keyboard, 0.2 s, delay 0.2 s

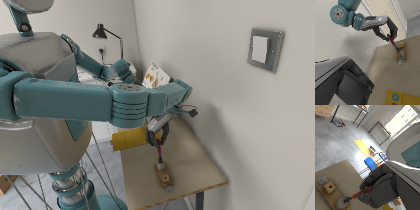R -36 471 562, -5 100 2, -90 -3 -44, 5, tips 16 34 124, 24 53 125, 6 56 125. L -100 430 777, 7 100 -4, -88 8 47, 0, tips 21 -44 80, 17 -48 124, 6 -44 74. Base. Camera 1353, -4 47 88, 100 8 0

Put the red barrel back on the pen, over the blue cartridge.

R> a1 f7 w1 x5
